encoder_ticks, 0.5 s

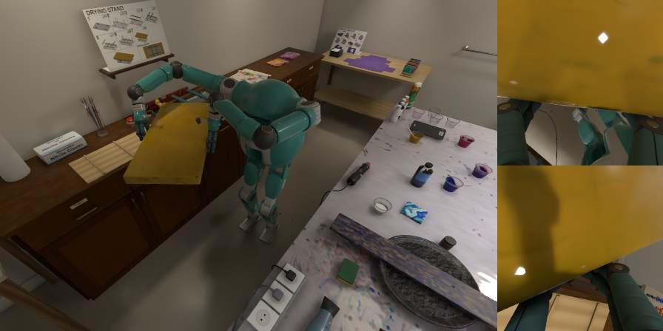R joints 79 97 -71 90 126 -63 -25, 497 -413 286, 32 42 -85, 78 39 48, 0, tips 0 -5 144, 12 4 147, -12 4 146. L joints 104 19 -62 104 -92 92 -34, 320 -135 289, 12 -16 -98, -77 -64 1, 112, tips 0 63 146, 12 -65 147, -12 -67 147. Torso joints 480. Base. Camera 1007 575 1007, -61 -42 -67, -58 82 0
2946,3155,1235,3070,3486,1329,1762,0,0,-5,144,12,4,147,-12,4,146,3226,2260,1339,3226,999,3098,1659,112,0,63,146,12,-65,147,-12,-67,147,480,0,0,2048

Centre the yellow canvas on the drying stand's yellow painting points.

2946,3163,1238,3096,3491,1333,1762,0,0,-5,144,12,1,146,-12,3,146,3231,2253,1342,3214,995,3094,1656,117,0,67,145,12,-67,147,-12,-67,147,480,-12,-2,2019
